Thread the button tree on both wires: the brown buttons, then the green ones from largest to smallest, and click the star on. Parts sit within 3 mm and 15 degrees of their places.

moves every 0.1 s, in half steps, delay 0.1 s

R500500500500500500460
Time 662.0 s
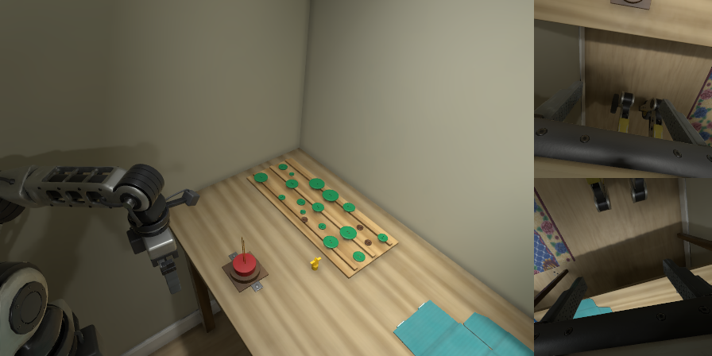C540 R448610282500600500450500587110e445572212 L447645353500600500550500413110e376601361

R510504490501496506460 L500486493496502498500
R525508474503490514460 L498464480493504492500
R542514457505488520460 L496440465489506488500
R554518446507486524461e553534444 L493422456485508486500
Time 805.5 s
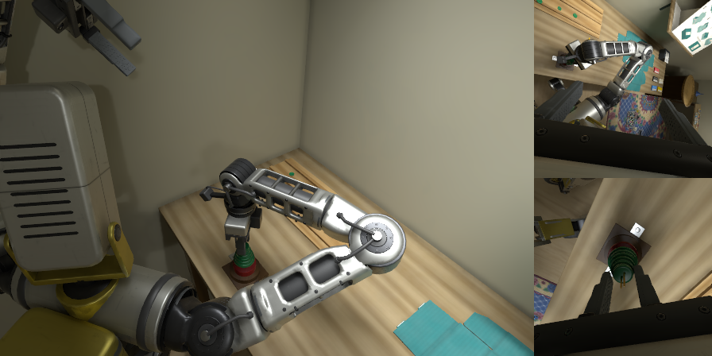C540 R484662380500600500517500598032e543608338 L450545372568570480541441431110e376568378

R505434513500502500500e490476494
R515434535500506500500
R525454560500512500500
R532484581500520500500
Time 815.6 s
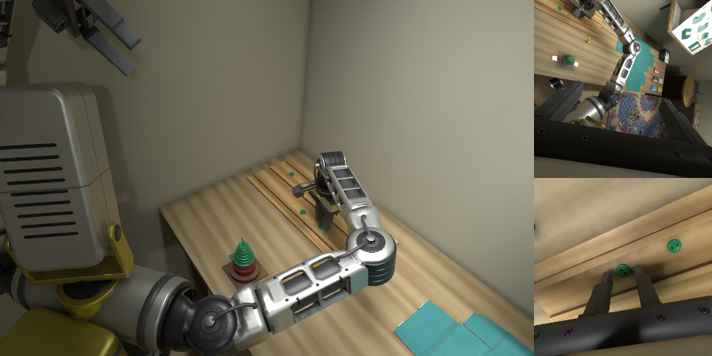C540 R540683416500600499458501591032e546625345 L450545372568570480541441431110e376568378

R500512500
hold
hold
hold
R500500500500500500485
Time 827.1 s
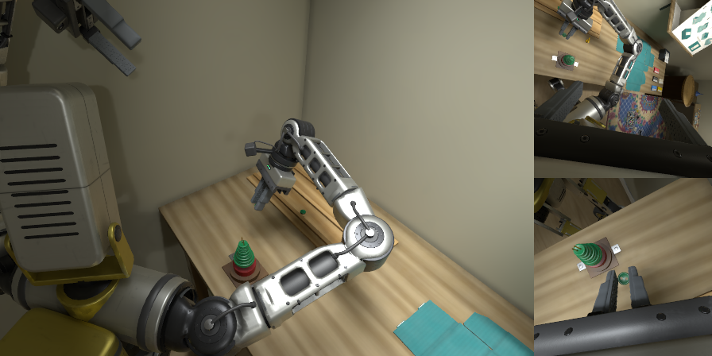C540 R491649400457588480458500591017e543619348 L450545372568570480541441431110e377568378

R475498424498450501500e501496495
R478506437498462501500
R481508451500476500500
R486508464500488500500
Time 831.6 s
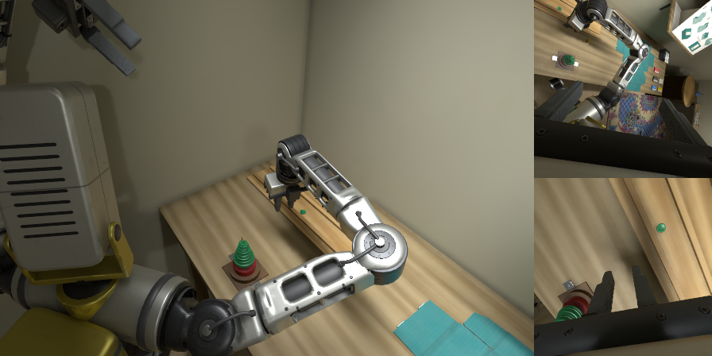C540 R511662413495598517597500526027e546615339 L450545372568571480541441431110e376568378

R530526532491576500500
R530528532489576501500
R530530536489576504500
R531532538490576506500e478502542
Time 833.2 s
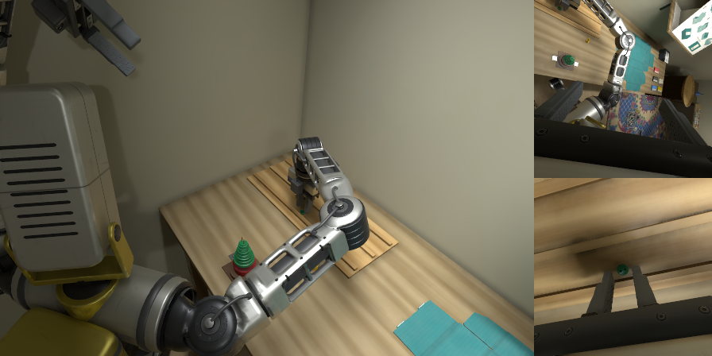C540 R527683431500600500557500418027e536620360 L450545372568570480541441431110e376568378

hold
hold
hold
R500500500500500500485
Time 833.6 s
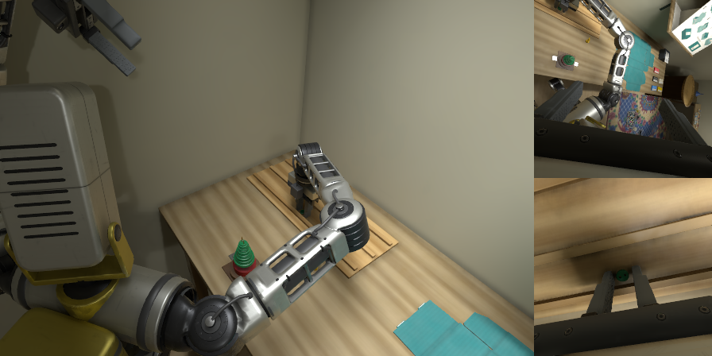C540 R527686431500600500557500418027e537621361 L450545372568570480541441431110e376568378

hold
hold
hold
R498496501500500500494
R497478499
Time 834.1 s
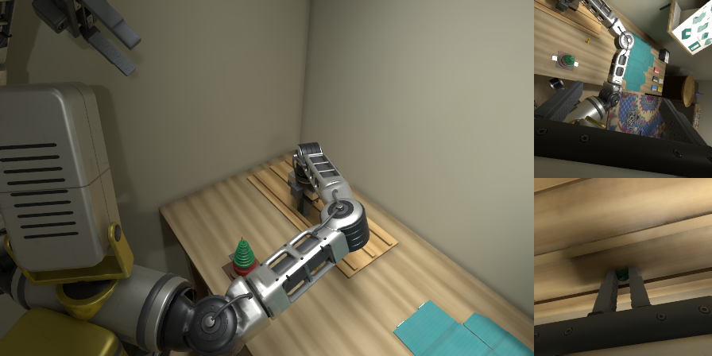C540 R527686431500600500557500418017e537621361 L450545372568570480541441431110e376568378

R495454496
R484438479500504500500
R468434461500506500500
R454438443500508500500e514462455
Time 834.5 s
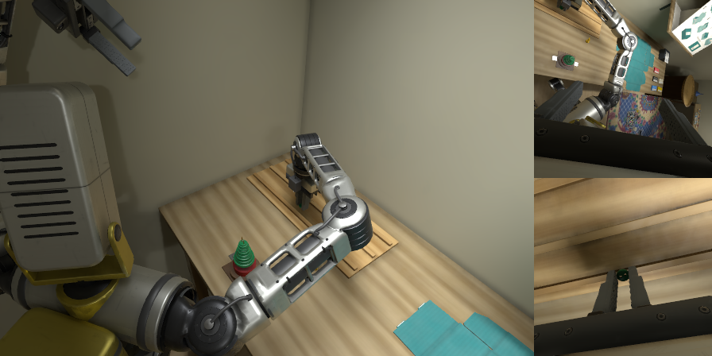C540 R524675428500600500556500417017e537618358 L450545372568570480541441431110e376568378

R445444432498510501500e514464453
R440448428498512501500e513470454
R440450426498514501500e511474455
R440452426498514501500
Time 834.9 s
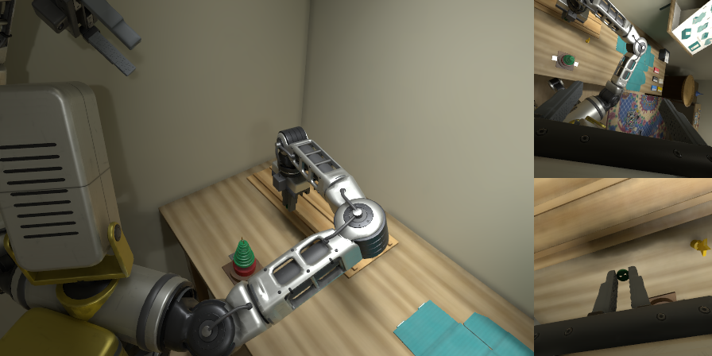C540 R513663414500600500549500413017e540610348 L450545372568570480541441431110e376568378

R439452425498514501500
R437452426498512501500
R438456427498512501500
R441468430498510501500
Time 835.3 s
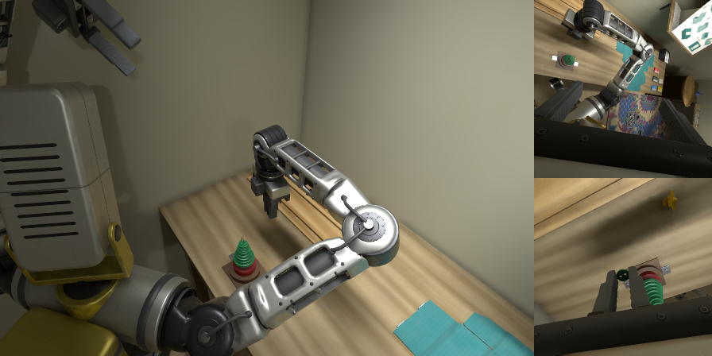C540 R499653398500600500541500409017e541605340 L450545372568570480541441431110e376568378

R444482435498508501500e496478477
R451494443498508501500
R459502452
R469508462
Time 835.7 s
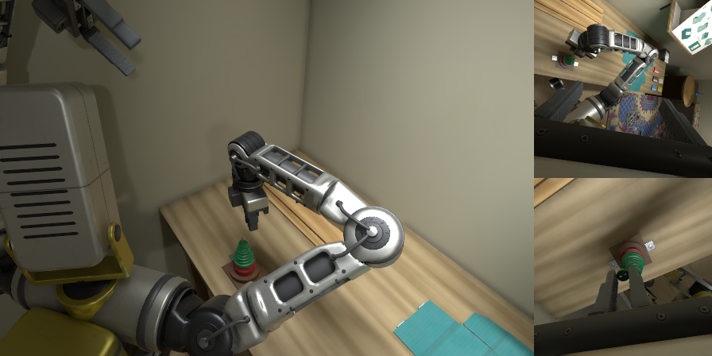C540 R488650385501600500535500406017e540601335 L450545372568570480541441431110e376568378

R478508473501502502500
R488504486
R495502496
hold
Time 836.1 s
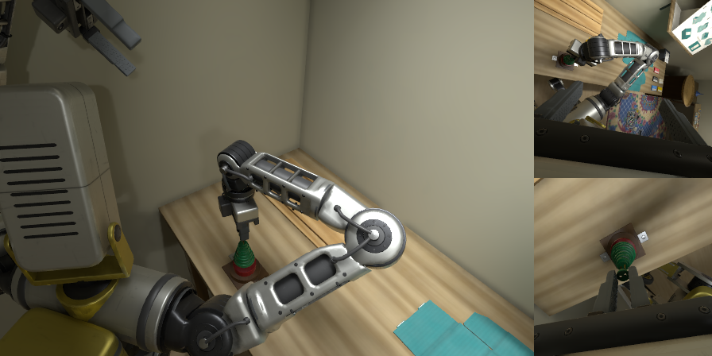C540 R484651380500600500534500406017e540600334 L450545372568570480541441431110e376568378

hold
R501506502
R501514502500498500500
R500516500
R500516500
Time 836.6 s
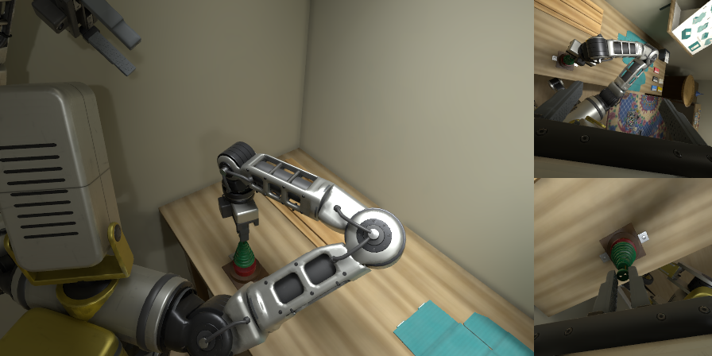C540 R484652380500600500534500406017e541601335 L450545372568570480541441431110e376568378

R500516500
R500518500
R500514500
R500510500
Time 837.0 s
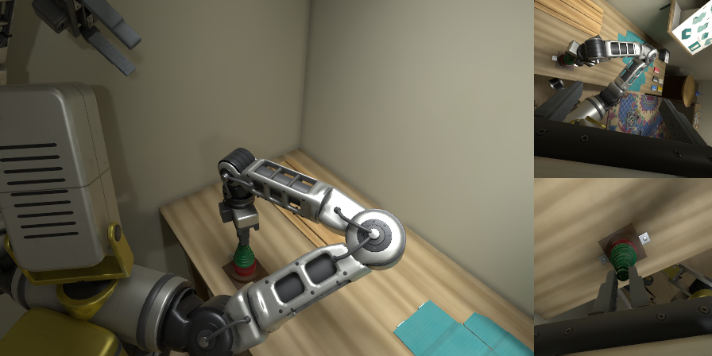C540 R484656380500600500535500406017e541602335 L450545372568570480541441431110e376568378

hold
hold
hold
R500500500500500500510
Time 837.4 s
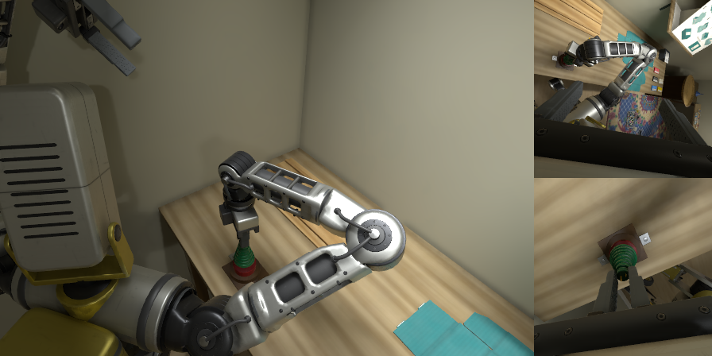C540 R484657380500600500535500406017e541603335 L450545372568570480541441431110e376568378

R500500500500500500507
hold
hold
R504482500
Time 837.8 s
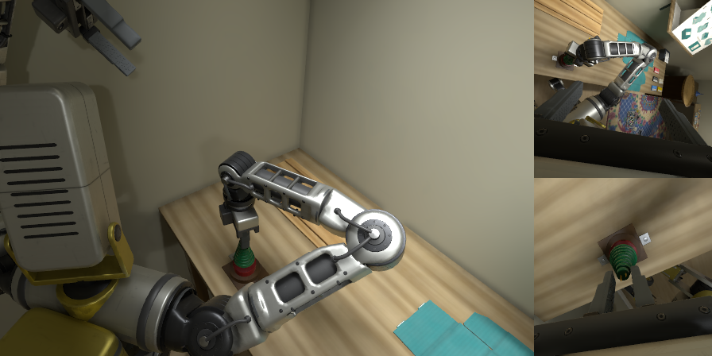C540 R484657380500600500535500406024e541603335 L450545372568570480541441431110e376568378

R509452500
R532444503500498500500
R567464505500496500500
R594494504500492500500e528540452
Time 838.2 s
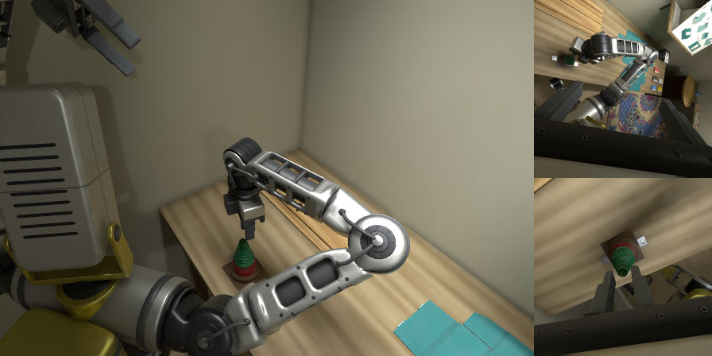C540 R489649380500600500536500407024e542602333 L450545372568570480541441431110e376568378

R601522504500490500500e530550451
R597546505499490498500e526556457
R590564504499488498500e522558462
R580570503500488500500e517554465
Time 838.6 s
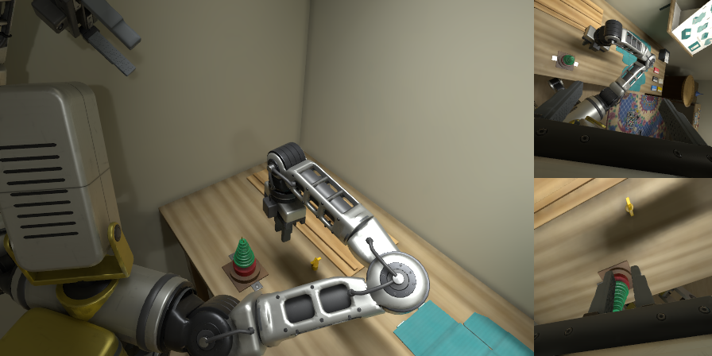C540 R510655381500600500542500409024e548612323 L450545372568570480541441431110e376568378

R571566503502490499500
R562558504501492497500
R552550503
R540540502500496500500
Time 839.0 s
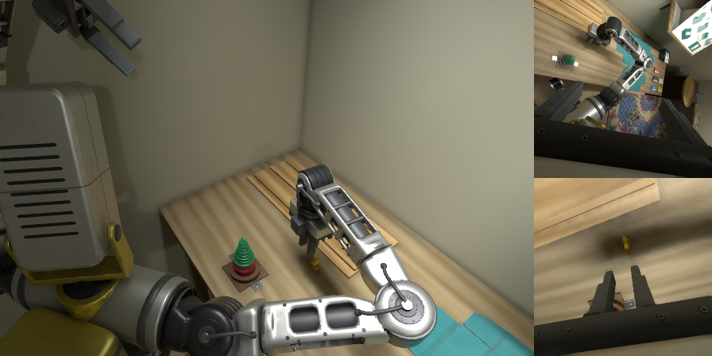C540 R525668382500600500548500413024e551623316 L450545372568570480541441431110e376568378

R531532501500498500500
R517520502
R507508500
hold
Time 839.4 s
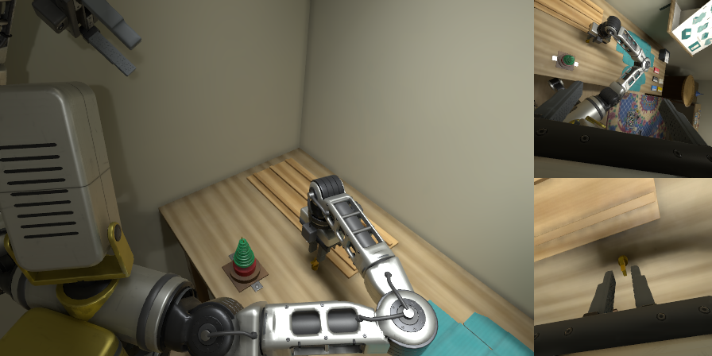C540 R531674382500600500549500413024e551626314 L450545372568570480541441431110e376568378

R500500500
hold
R498504501
R498514501500498500500
R497526499500496500500
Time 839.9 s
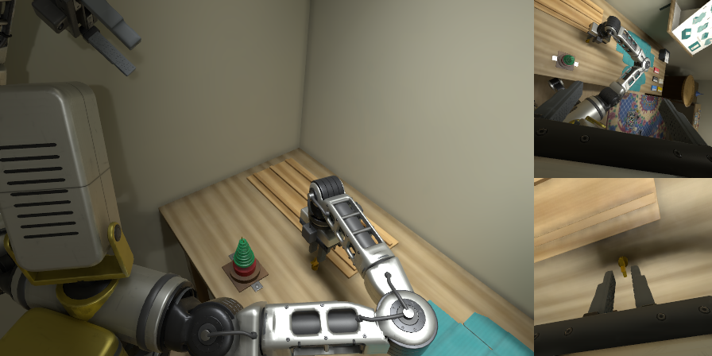C540 R531675382500600500549500413024e551627313 L450545372568570480541441431110e376568378

R499538498
R500540500
R500532500
R500520500
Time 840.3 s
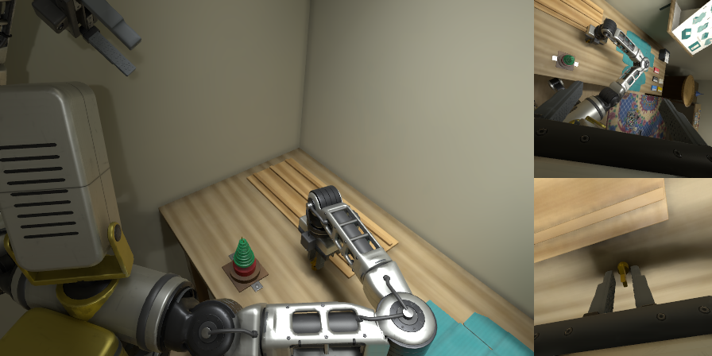C540 R530682382500600500551500414024e552628313 L450545372568570480541441431110e376568378

hold
hold
hold
R500500500500500500476
hold
